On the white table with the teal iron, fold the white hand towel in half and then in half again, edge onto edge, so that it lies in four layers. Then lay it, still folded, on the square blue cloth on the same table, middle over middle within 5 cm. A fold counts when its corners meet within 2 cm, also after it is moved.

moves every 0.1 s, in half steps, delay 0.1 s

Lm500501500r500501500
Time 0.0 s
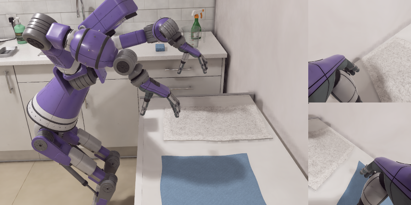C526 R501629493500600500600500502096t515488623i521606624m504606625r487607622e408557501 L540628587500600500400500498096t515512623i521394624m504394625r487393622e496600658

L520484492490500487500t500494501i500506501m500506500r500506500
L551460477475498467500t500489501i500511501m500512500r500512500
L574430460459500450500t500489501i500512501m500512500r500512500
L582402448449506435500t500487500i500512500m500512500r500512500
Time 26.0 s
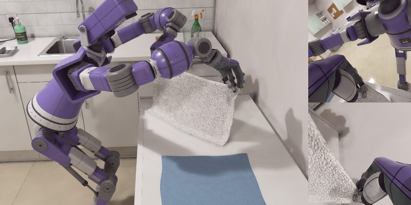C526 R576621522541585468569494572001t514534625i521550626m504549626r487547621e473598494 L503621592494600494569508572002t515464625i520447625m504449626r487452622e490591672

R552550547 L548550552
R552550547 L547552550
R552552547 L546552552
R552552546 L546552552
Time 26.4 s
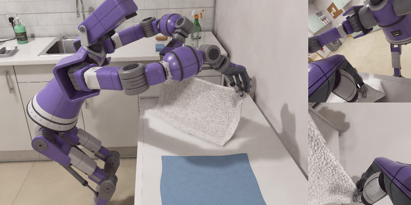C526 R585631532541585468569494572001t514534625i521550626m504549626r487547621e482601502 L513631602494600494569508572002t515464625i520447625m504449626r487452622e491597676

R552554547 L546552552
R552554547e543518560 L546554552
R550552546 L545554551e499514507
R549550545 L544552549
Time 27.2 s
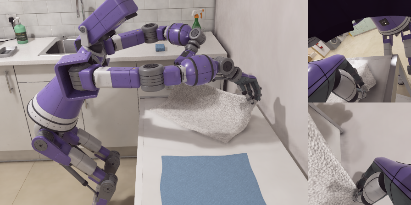C526 R601647548541585468569494572001t514534625i521550626m504549626r487547621e495608523 L528647618494600494569509572002t515464625i520447625m504449626r487452622e492605677

hold
hold
R488508486 L483508490
R469516472 L465516478
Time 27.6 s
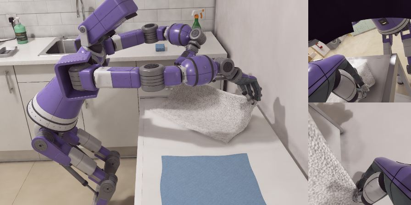C526 R600648547542585467569494572001t514534625i521550626m504549626r487547621e495608521 L528648617494600494569508572002t515464625i520447625m504449626r487452622e492605678

R454522457 L450522464
R444526450e455500419 L444526460
R447530451e458498431 L444530460
R449532452 L446532460
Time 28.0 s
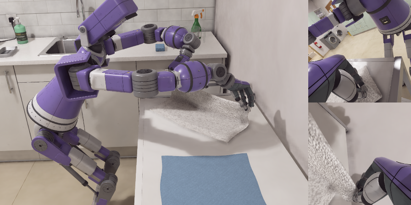C526 R590653539542585467569493572001t514534625i521550626m504549626r487547621e487608506 L518653610495600495569508572002t515464625i520447625m504449626r487452622e491606681

R455530456 L451530460
R457538455498502501500 L453536461501502502500
R465534458 L459534463
R469532461 L462532466
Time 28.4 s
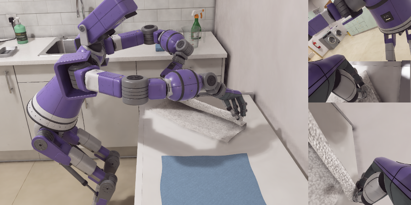C526 R581659531542585467570493571001t514534625i521550626m504549626r487547621e479610496 L509658602495600495569507572002t515464625i520447625m504449626r487452622e491608679

R473530468 L467530473
R478530472 L471530477
R484530476 L477530481
R486528478 L478528483
